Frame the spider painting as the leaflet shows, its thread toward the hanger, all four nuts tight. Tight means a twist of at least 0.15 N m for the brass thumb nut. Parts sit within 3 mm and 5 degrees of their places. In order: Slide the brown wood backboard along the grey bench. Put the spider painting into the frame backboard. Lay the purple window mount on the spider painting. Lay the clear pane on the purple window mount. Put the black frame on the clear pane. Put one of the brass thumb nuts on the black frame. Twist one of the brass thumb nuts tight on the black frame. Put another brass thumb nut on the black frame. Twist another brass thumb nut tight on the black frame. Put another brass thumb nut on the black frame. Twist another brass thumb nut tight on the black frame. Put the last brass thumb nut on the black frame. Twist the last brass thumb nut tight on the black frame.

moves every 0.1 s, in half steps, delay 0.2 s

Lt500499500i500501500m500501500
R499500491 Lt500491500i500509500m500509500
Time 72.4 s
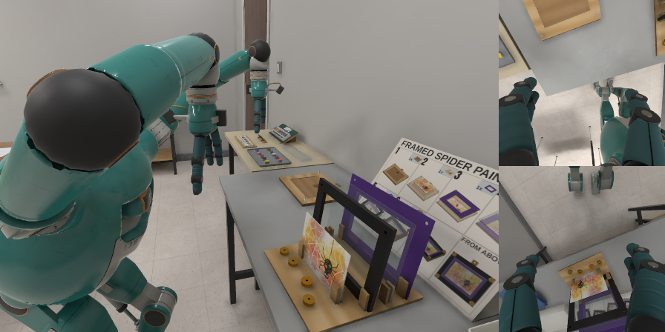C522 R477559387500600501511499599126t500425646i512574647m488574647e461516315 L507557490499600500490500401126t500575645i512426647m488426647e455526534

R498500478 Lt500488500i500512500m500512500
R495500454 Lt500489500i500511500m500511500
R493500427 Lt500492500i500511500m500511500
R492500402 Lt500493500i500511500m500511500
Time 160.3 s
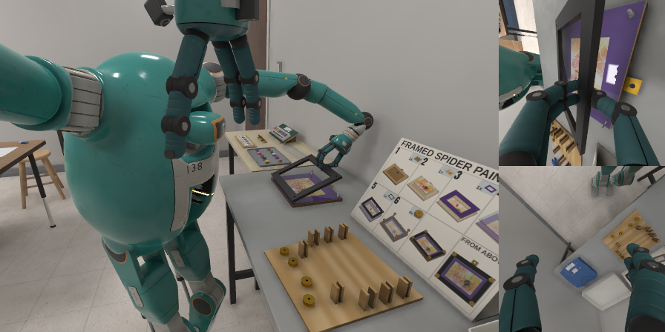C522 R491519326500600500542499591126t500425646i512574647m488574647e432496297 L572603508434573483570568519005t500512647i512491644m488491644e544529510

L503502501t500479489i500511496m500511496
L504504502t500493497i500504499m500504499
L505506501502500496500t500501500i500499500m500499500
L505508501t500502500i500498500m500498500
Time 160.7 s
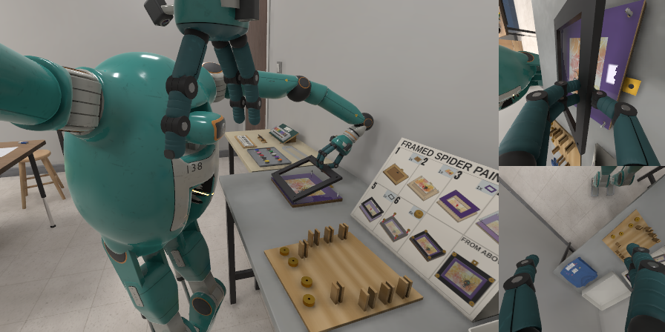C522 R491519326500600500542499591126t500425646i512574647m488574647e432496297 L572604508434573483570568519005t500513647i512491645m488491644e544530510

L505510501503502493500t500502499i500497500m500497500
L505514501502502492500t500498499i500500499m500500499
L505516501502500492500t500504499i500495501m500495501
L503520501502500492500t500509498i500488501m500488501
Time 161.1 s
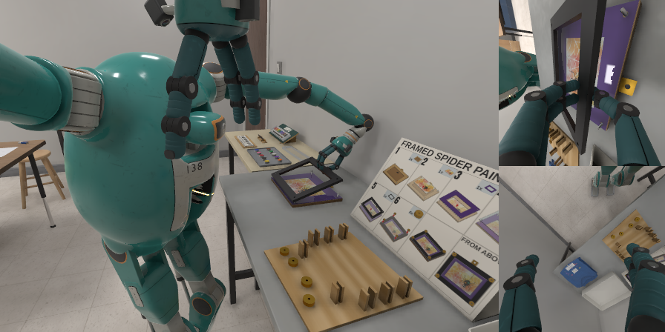C522 R491519326500600500542499591126t500425646i512574647m488574647e432496297 L573606509436575485573566520012t500517647i512488645m488488645e544529510

L500522500502500492500i500485502m500485502
L500522500502500492500t500505498i500493501m500492501
L502522499504500491500t500505498i500496501m500495501
L503522501502500492500t500505498i500498500
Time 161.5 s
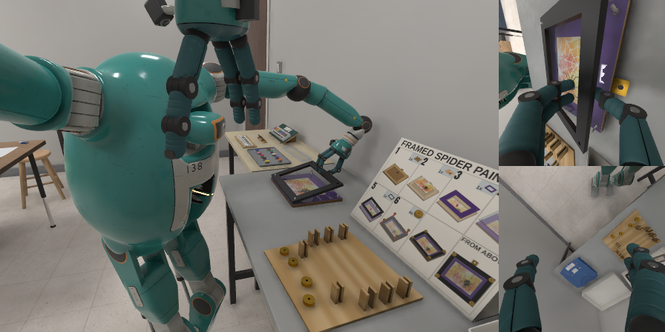C522 R491519326500600500542499591126t500425646i512574647m488574647e432496297 L573610509440579486576561521032t500525646i512477646m488476646e543528512

L505520501502500492500t500504499
L511518503502500492500t500502500e503500493
L515506505503500489500t500500501
L515494502504502484500t500498501
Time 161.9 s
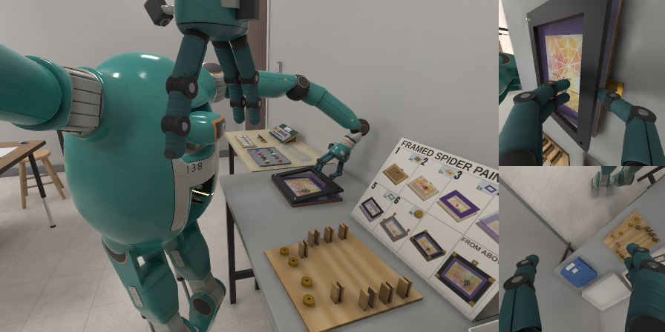C522 R491519326500600500542499591126t500425646i512574647m488574647e432496297 L574615509445583488580556522040t500531644i512474646m488474647e543528512

L509476499506502475500t500497501
L498464489507500470500t500498501i500502500m500502500
L484458465506502471500t500496500
L469464437503504475500t500498500e464434548
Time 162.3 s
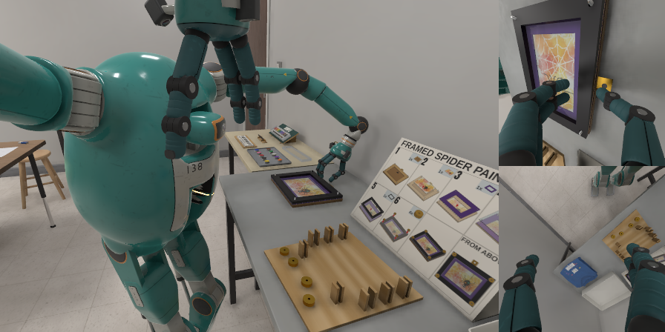C522 R491519326500600500542499591126t500425646i512574647m488574647e432496297 L577613509457590492587543523038t500529645i512474646m488474647e540515519

L457478407502504480500t500491498i500507499m500507499e473462533
L450490387501506486500t500498500i500501500m500502500e494474501
L447494375501506490500t500492498i500506499m500506498
L444498373500506493500t500502501i500497501m500497501
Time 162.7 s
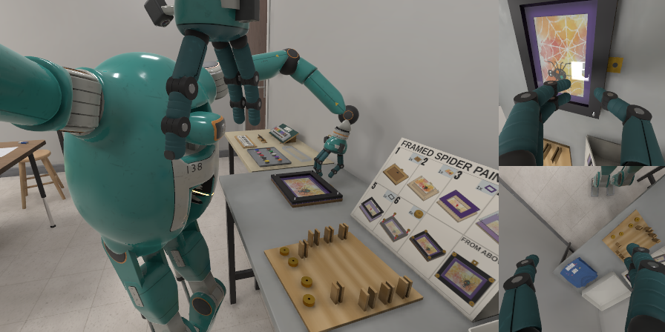C522 R491519326500600501542499591126t500425646i512574647m488574647e432496297 L570607494474596495594526522029t500524644i512478646m488478646e535504525

L444500373499506491500m500497501
L445500374499506491500m500496501
L445498374500506493500e533486419
L445498374502506492500
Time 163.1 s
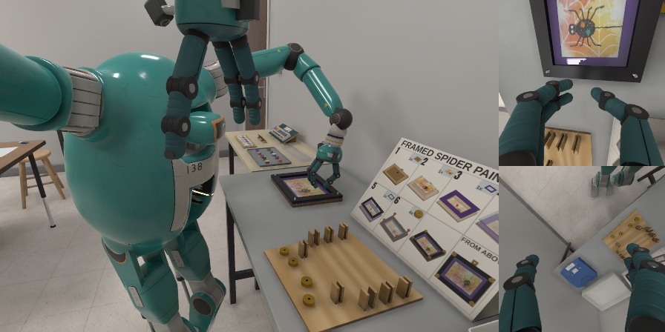C522 R491519326500600500542500591126t500425646i512574647m488574647e432496297 L559607467481598497597519517030t500524645i512477647m488477647e540501514

L446500376501506490500
L446498376499506491500
L444498377500506493500
L445500374501506490500e504496371
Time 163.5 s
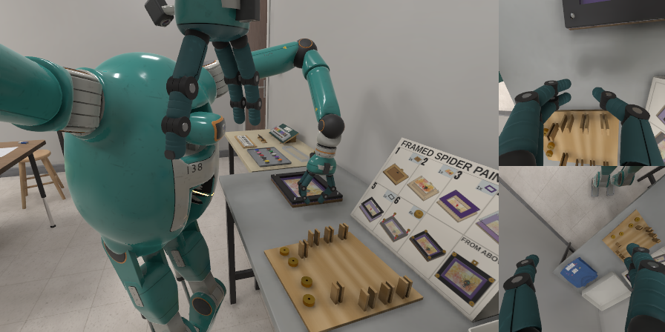C522 R491519326500600500542500591126t500425646i512574647m488574647e432496297 L548607440488599499599512512031t500525645i512476647m488476647e546499492

L447500375501506490500e493498369
L447500378500506493500e482504375
L451506389500506493500
L459512406500506493500
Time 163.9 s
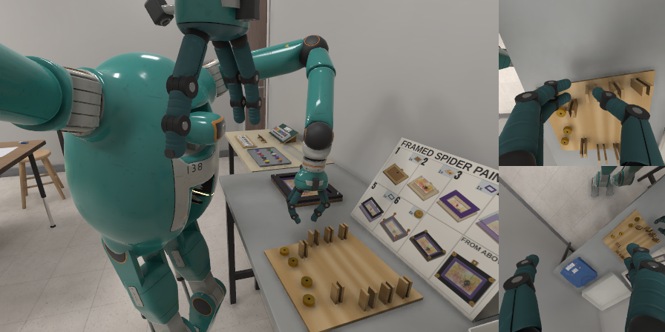C522 R491519326500600500542500591126t500425646i512574647m488574647e432496297 L537606412495600501600505508031t500525645i512476647m488476647e545499464

L471522433501504495500
L482528459
L492526484499500498500
L500518496
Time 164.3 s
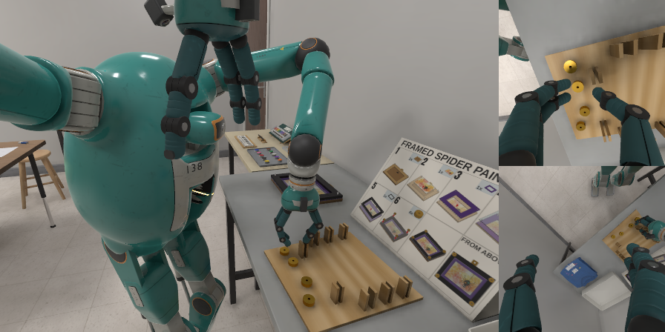C522 R491519326500600500542500591126t500425646i512574647m488574647e432496297 L529610394499600502600501504032t500525645i512476647m488476647e541504448

L500510500
hold
hold
hold
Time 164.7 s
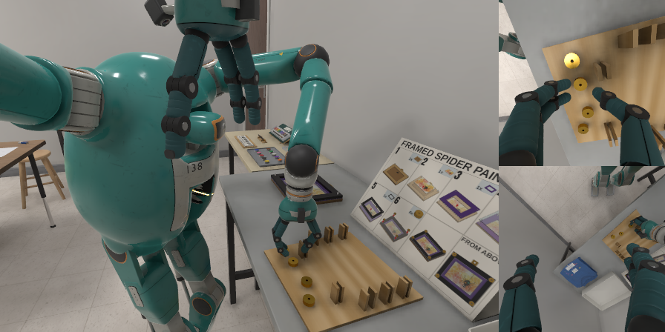C522 R491519326500600500542499591126t500425646i512574647m488574647e432496297 L529613393500600502600500504032t500525645i512476647m488476647e541506447

L502510499
L502522499498500501500
L501532497
L501534497497500499500
L499528498
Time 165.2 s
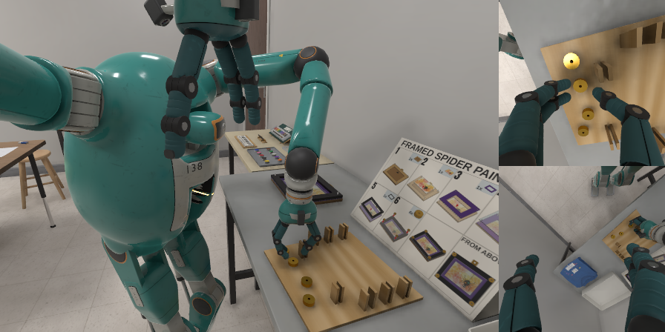C522 R491519326500600500542499591126t500425646i512574647m488574647e432496297 L529616393499600501600501504032t500525645i512476647m488476647e541509446

L500518500
L500510500
hold
hold
